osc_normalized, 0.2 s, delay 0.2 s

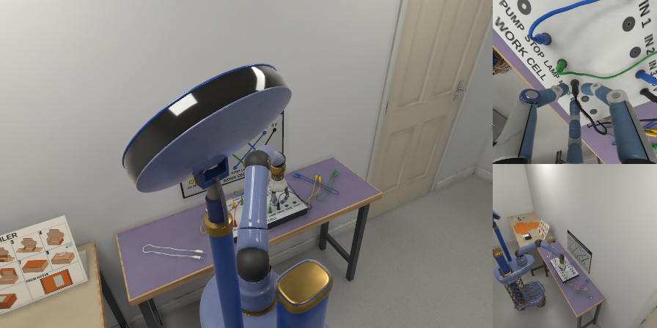R 438 -418 96, 0 0 -100, 36 -93 0, 23, tips 0 -20 147, 17 10 147, -17 10 147. Base. Camera -484 350 1157, 69 -45 -57, -58 -82 -6

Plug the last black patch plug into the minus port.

[0.000, -0.003, -0.002, 0.000, 0.000, 0.000, 0.67, 0.000, 0.000, 0.000, 0.000, 0.000, 0.000, 0.000, 0.000, 0.000, 0.000, 0.000, 0.000]
